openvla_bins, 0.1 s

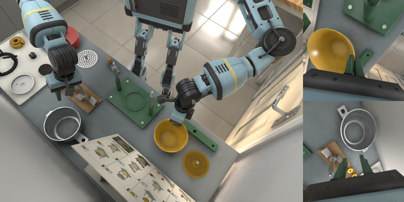R -339 -22 832, -29 56 78, -77 34 -53, 37. L 102 87 872, -10 57 82, 42 -72 55, 4. Base. Camera 884, 3 -43 -90

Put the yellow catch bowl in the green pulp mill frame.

128 128 128 128 128 128 87 134 119 124 129 130 131 9 128 128 128
